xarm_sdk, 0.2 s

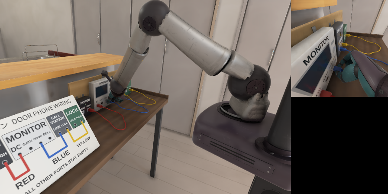R 701 53 742, 59 16 -79, 27 -96 0, 1, tips 15 36 124, 16 59 125, 7 45 63, -10 43 56, -22 42 51. Camera -34 601 1127, 61 -71 -36, -74 -67 7
arm.set_servo_cartesian([701.0, 52.6, 742.2, 179.7, -38.0, 15.6])
arm.set_gripper_position(12)
arm.move_thumb(14.9, 35.7, 123.8)
arm.move_index(15.7, 59.2, 124.9)
arm.move_middle(6.6, 45.0, 62.6)
arm.move_ring(-9.9, 43.1, 56.2)
arm.move_little(-21.8, 41.8, 51.2)

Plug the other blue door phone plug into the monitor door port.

arm.set_servo_cartesian([706.3, 57.6, 741.9, 180.3, -38.0, 15.4])
arm.set_gripper_position(0)
arm.move_thumb(18.8, 62.6, 112.0)
arm.move_index(21.7, 31.0, 110.8)
arm.move_middle(6.5, 45.0, 62.3)
arm.move_ring(-9.9, 43.2, 55.6)
arm.move_little(-21.1, 41.8, 50.6)
